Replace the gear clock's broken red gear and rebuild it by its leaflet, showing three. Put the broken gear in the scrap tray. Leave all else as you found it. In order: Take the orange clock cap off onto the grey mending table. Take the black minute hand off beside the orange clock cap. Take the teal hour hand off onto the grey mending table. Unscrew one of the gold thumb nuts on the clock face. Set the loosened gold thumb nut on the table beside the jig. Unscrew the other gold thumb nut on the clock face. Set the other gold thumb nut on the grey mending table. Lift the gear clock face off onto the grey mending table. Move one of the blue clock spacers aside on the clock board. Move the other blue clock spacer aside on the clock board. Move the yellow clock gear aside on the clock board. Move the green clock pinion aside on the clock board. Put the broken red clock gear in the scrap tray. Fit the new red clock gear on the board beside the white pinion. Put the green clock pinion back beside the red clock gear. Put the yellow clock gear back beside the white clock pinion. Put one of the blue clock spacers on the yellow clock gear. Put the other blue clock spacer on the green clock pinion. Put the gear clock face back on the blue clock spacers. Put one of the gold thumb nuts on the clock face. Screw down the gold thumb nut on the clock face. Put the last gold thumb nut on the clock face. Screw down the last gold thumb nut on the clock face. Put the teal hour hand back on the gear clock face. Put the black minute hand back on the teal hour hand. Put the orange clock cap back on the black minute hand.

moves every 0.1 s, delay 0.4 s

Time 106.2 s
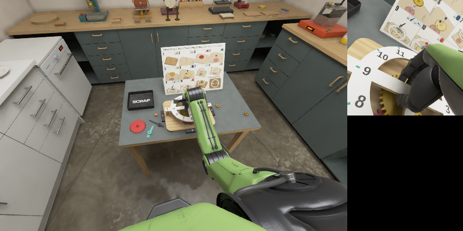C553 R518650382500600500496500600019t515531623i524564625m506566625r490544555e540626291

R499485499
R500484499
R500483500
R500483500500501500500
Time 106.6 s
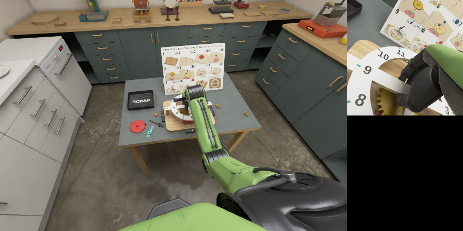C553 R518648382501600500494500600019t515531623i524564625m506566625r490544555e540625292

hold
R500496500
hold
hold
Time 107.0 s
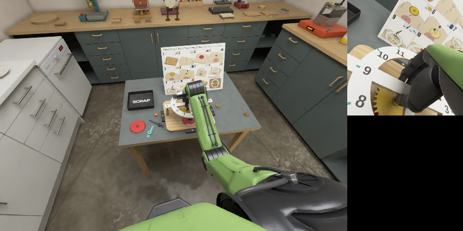C553 R518641382502600500494500600019t515531623i524564625m506566625r490544555e539624294

R501493500
R503488500500501500500
R512487501501505500500
R523492503500509500500
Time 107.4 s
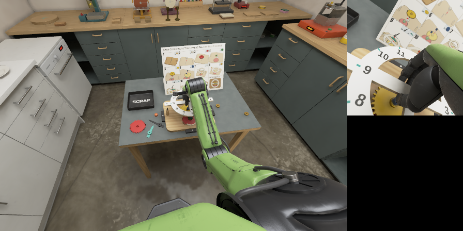C553 R518639382501600500495500600019t515531623i524564625m506566625r490544555e539623295

R533497505500513500500
R540501506500515500500
R543504506500516500500
R545504506500517500500t503524491i497484494
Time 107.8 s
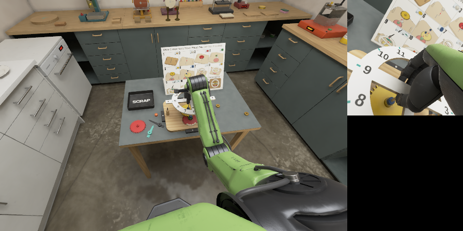C553 R521635382501600500499500600019t515531623i524564625m506566625r490544555e541622296

R546504506500517499500
R546504506500517499500
R546504506500517499500
R547504507501517499500
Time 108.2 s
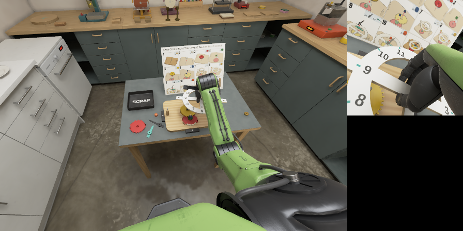C553 R537636384501600500521500598019t515531623i524564625m506566625r490544555e550621297

R548505507501517499500
R548506506501516499500
R547510506500515499500
R545516505500513499500
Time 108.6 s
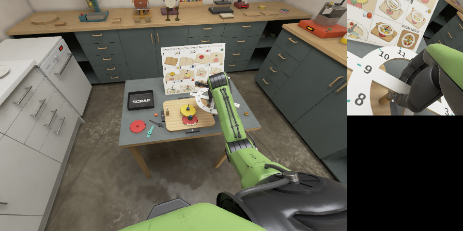C553 R556638387501600499544500590019t515531624i523564625m506565625r490544555e560617298

R540524504500509499500
R533530503501506499500
R525532502
R518529501
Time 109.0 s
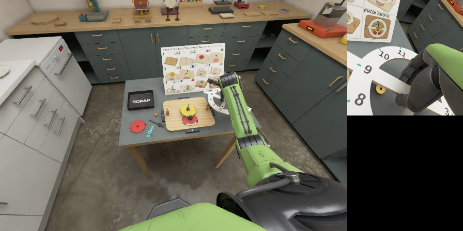C553 R575642390502600499562500578019t515531624i523564625m506565625r490544555e569613300

R510522500500499499500
R505515500
R501508499500499500500
hold
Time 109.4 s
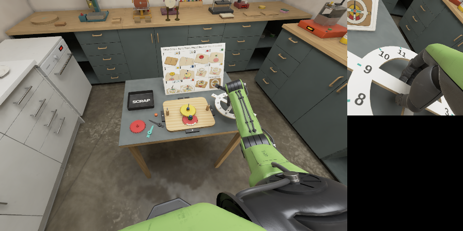C553 R587654392502600500568499573019t515531624i523564625m506565625r490544555e572611299

hold
R500499500
hold
hold
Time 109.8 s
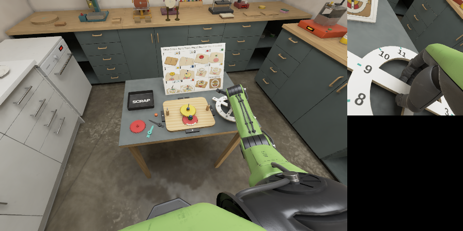C553 R589660392502600499567499574019t515531624i523564625m506565625r490544555e572612299

R501502501
R502505502499500500500
R501506502
R500505501t502524491
R500503500500500500500
hold
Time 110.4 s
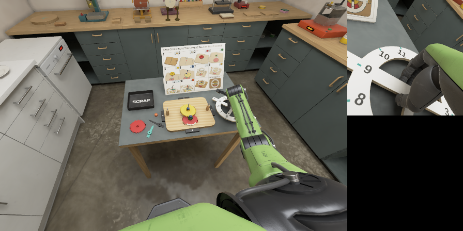C553 R590660392502600500567499574019t515531624i523564625m506565625r490544555e572612299

hold
hold
hold
Rt501513496i500492498m500494498
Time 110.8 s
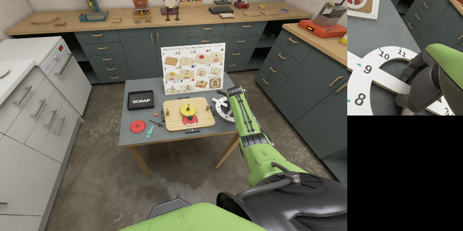C553 R590663393502600499567500574019t515531624i523564625m506565625r490544555e571611300

Rt501500500i500499500m500499500
Rt500499500i500502500m500501500
Rt500498500i499503500m500503500
Rt500497500i499504500m500504500
Rt500492500i500508500m500508500r500499502
Rt500491500m500506500r500499505
Ri501505500r500499505
Rr500499505
Rr500499505
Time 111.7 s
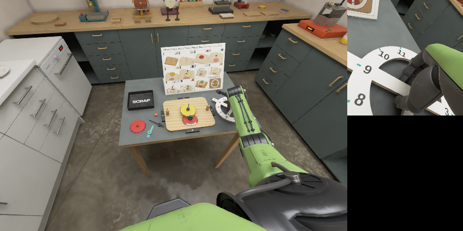C553 R590663393502600499567500574025t515528624i522567626m506568625r490544555e571611300

R500498500r500499504
R500494500500501500500r500499503
R500489500r500499502
R500486500500502500500
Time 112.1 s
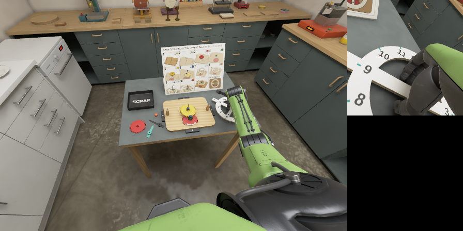C553 R590663393502600499567500574040t515519624i523574626m506574625r490542561e571611300

R500486500500502500500
R499487500500502500500
R499491500
R500495500500501500500
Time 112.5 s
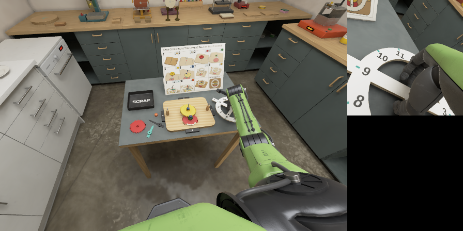C553 R590661393502600499568500573040t515519624i523574626m506574625r490541565e572611300

hold
hold
hold
hold
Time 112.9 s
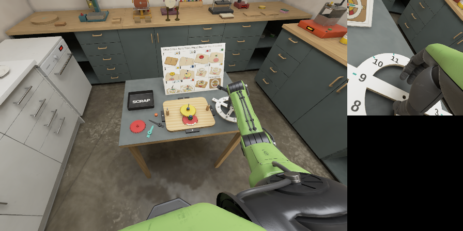C553 R590655393502600499570499572040t515519624i523574626m506574625r490540566e573610301

hold
R499501500
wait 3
Rt500499501i500502500m500499500
Rt500493502i499510502m499492497
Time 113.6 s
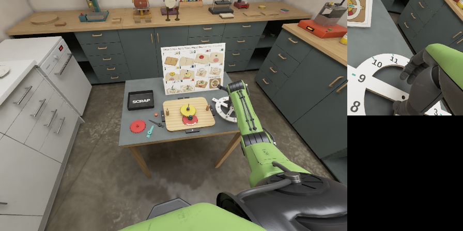C553 R590655393502600499570500571040t515519624i523574626m506574625r490540566e573610301

Rt500482502i496521501m499478480
Rt500474499i495526498m500471460
Rt500477497i494521496m501479455
Ri495512497m501493472
Rm501499489
Rm500500497
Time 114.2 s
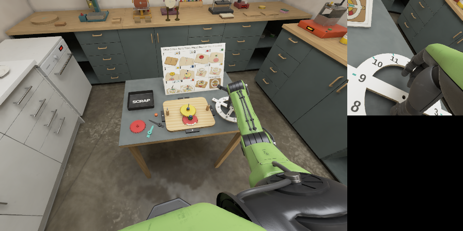C553 R590655393502600499570500571052t515507626i521589627m505558613r490540566e572610301

Rt500499500
Rm500500498
hold
R497498500t500514502i500492502
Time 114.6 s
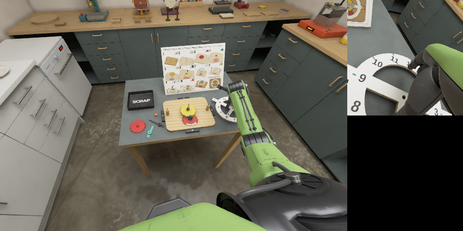C553 R590655393502600499570500571072t515488623i515606624m506544576r490540566e572610301

R491495499500498500500t500511502i500488502
R483491497500497500500t500512500i500488501
R476487496500495500500t500508497i500488495
R471484496500493500500t500509491i500489489
R469484495500492500500t501512483i501487483
R468484495499492500500t501510485i501490487
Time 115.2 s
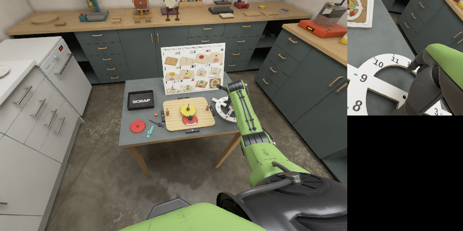C553 R588655393502600499569500572059t515498625i515598626m506544574r490540566e572610301

R467483496499491500500t501511490i501490493
R467482497500490500500t499504499i499501500
R467483496500490500500t500507498i501495498m500500498r500500498
R466486495500490501500t500504499i500496499m500500501r500500501
